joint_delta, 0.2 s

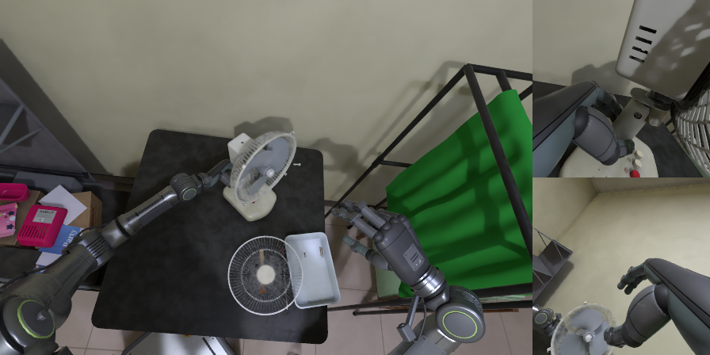R joints 54 8 91 90 -78 -37, 651 56 533, 0 78 -63, 0 63 78, 75, tips 18 9 148, 28 102 149, 8 102 149, -12 47 79, -26 46 71. L joints 7 30 88 43 -28 58, 702 419 115, 59 -65 -48, -74 -67 0, 38, tips 18 -27 148, 25 -81 149, 5 -84 149, -15 -80 145, -32 -79 130. Torso joints 773. Camera 347 78 1097, 38 27 -88, 75 -65 12

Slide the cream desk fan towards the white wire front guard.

R500500500500500500501t500500499i500500500m500500500r500500500l501500500 L534483469543485434485t504458484i499523493m500513496r500506498l500500500
